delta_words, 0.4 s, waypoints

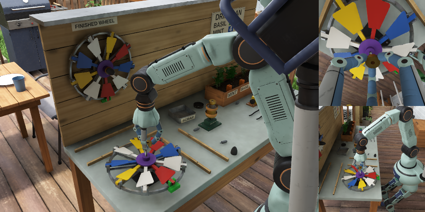R -43 609 813, 1 100 1, 77 0 -64, 25, tips 0 -19 146, 20 11 146, -18 11 146. Base. Camera 1607, 0 49 87, 100 0 0

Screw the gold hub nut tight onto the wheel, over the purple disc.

R left 7 down 8 near 4 ccw 2 tipleft 1 close 15t500509496i489494495m511492495 B500500500
